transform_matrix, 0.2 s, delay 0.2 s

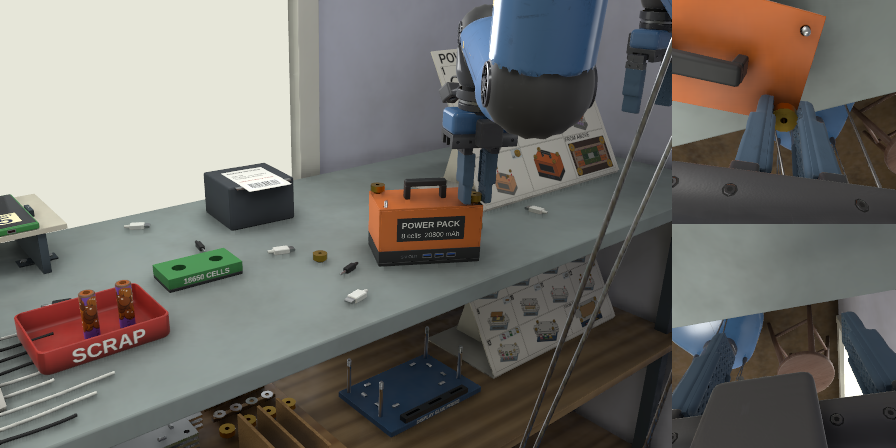R 351 -443 189, 0 0 -100, 0 -100 0, 94. L 359 -22 104, 0 0 -100, -46 -89 0, 20. Base. Camera -272 706 417, 75 -56 -36, -60 -80 0
right matrix: 1.000 0.001 0.000 0.351 0.001 -1.000 -0.001 -0.443 0.000 0.001 -1.000 0.189; gripper: 0.094
left matrix: 0.890 -0.455 -0.002 0.359 -0.455 -0.890 0.003 -0.022 -0.003 -0.002 -1.000 0.104; gripper: 0.020
base: 0.000 0.000 0.000

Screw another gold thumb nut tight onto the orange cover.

right matrix: 1.000 0.001 0.000 0.351 0.001 -1.000 -0.001 -0.443 0.000 0.001 -1.000 0.188
left matrix: 0.891 -0.454 -0.001 0.359 -0.454 -0.891 0.004 -0.022 -0.003 -0.003 -1.000 0.102; gripper: 0.030
